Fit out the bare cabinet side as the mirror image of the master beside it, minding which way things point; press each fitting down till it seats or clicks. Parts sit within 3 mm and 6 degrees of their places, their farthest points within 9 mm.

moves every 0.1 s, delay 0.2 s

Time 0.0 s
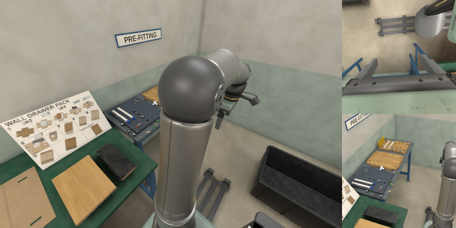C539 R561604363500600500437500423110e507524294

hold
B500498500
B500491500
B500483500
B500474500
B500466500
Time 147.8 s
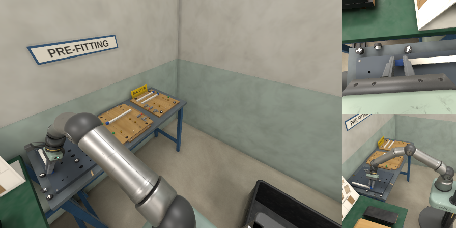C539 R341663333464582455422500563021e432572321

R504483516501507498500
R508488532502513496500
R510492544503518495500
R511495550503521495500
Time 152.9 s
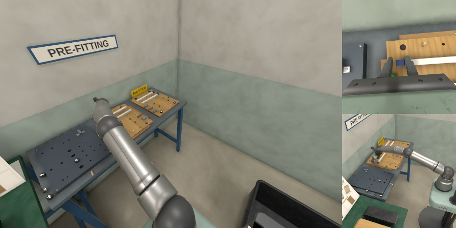C539 R366663438454581537563500578031e439592342

hold
hold
hold
hold
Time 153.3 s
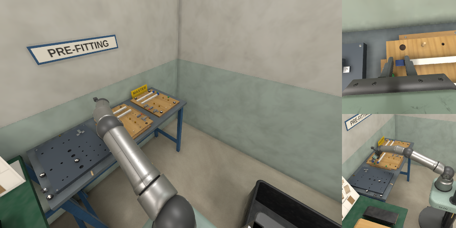C539 R366663438454581537563500578028e439592342

R500494500
R502487502500501500472
R509486512501503501500
R518490524501506501500
R528498535502509502500
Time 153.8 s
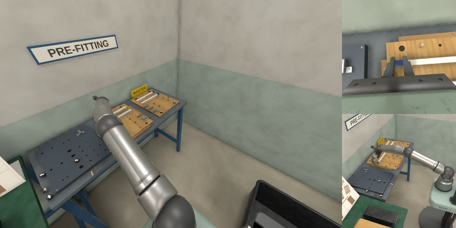C539 R367659439454581538563500577004e439591342

R532505539503510503500
R527508533503508503500
R517508522502505502500
R508506511501503501500
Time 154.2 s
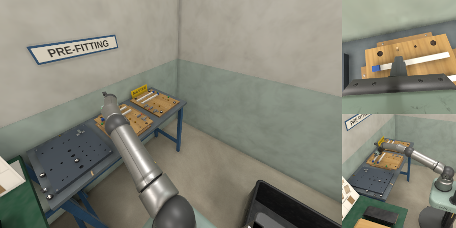C539 R380660455457577547574500568000e445596348

R503505504
R500504501
R500504500
R501507500
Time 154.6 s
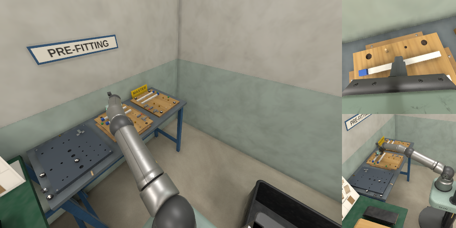C539 R382662458458577548575500566000e446599350

R501509499499500499500
R500511499
R501515498498500499500
R501520498497500498500
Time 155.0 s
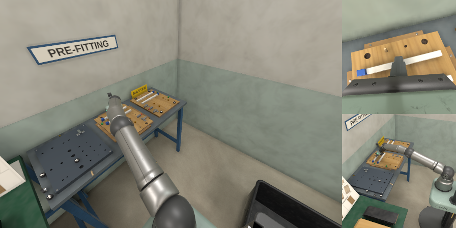C539 R382663458458577548575500566000e446600350

R501524497
hold
hold
R501512497
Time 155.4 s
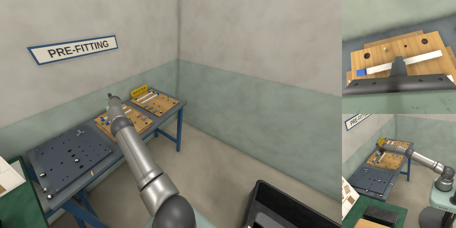C539 R382664459458576549575499566000e446601351

R501502497
R500496494497499497500
R497492488498497496500
R489489474500492493500
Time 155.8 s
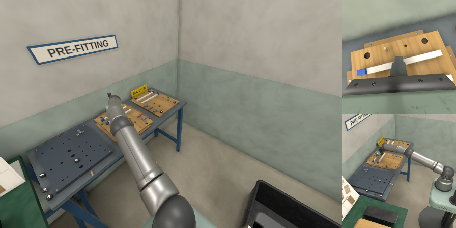C539 R383664457459578547575500566000e446601350

R483490459501488489533
R479493449501485487500
R478496445501483486500
R477498444501482487500
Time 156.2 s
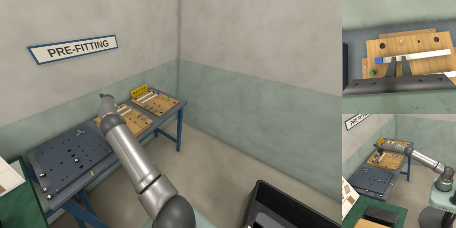C539 R376659441464584541562489577033e439588340

R477498444500482487500
R477500445499482487500
R477500444499482487500
R477500444499482488500
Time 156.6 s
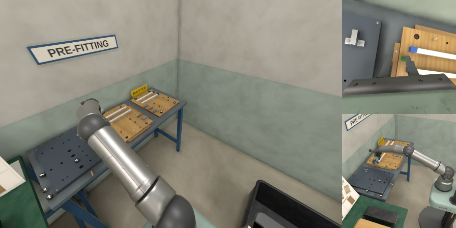C539 R366659416471590533535479591033e432579326

R477501444499481489500
R477502445498481489500
R477501445497481489500
R477502444497480490500
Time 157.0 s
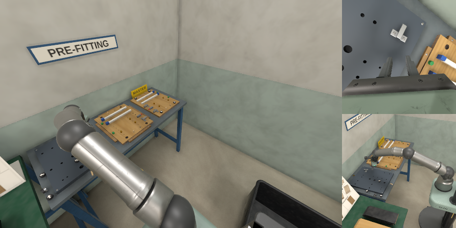C539 R357659395478594525508476597033e427576317

R477502444497480491500
R477502444496480491500
R478503445496480491500
R477504444496480492500
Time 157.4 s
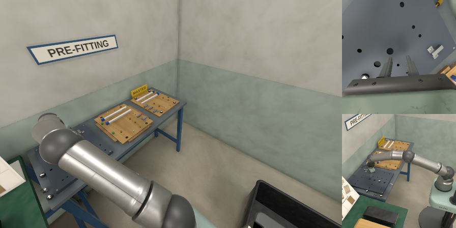C539 R347659370486598516475481595033e423576307

R477504444495480493500
R478505446495481494500
R480506451495482494500
R484507462496486496500
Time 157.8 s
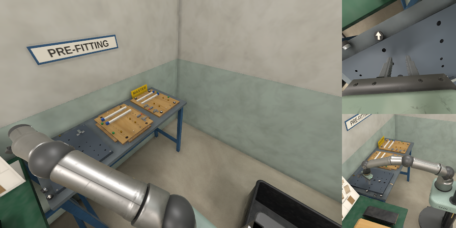C539 R335661343496600505443493582033e416583299

R490508476497491497500
R495505488
R498504496499499500500
R500502499
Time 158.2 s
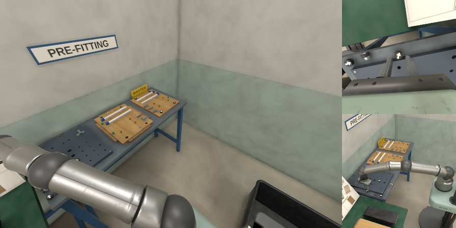C539 R330664331500600501431500572033e413592297

R500501500
hold
hold
hold
hold
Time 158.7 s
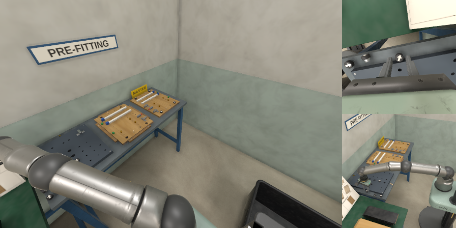C539 R330665331500600500431500572033e413591297

R500504500
R500508500
R500510500500499500500
R500509500
R500508500
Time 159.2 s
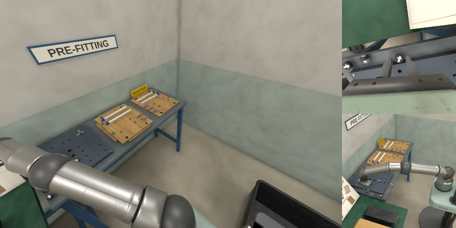C539 R330667331500600500431500572033e413592297

R500506500
R500503500
R500501500
R500501500500500500467
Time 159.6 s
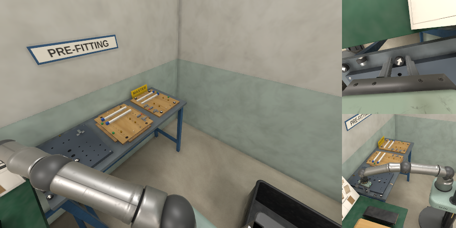C539 R330670331500600500430500572033e413594297

hold
hold
hold
hold
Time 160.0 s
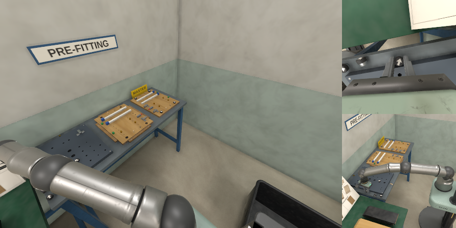C539 R330670331500600500430500572022e413594297

hold
R500494500
R500488500
R500484500
R502484502500499500500
R512484509500492500500
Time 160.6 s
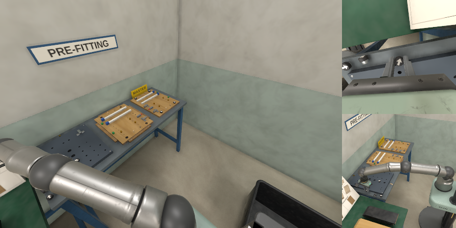C539 R330667331500600500430500572022e413592297

R525485517500485500500
R536489524500479500500
R542494528500475499500
R544496530500474499500
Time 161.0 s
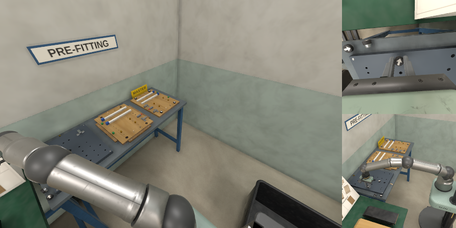C539 R338660336499600500420499560022e416583298

R544497530500474500500e522471512
R544498529500473500500e523474514
R544499529500473499500e523478517
R544499530500473499500
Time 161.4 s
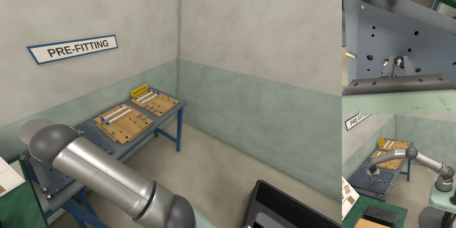C539 R359658350499600500402499519022e429564304

R543500529499473500500
R544500529500474500500
R544500530500474500500
R543500529500473500500
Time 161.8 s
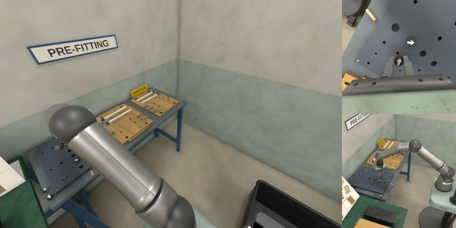C539 R376658362500600500401499483022e437557311

R544501530500473499500
R544501529500473499500
R543502529500474500500
R543502530500474500500
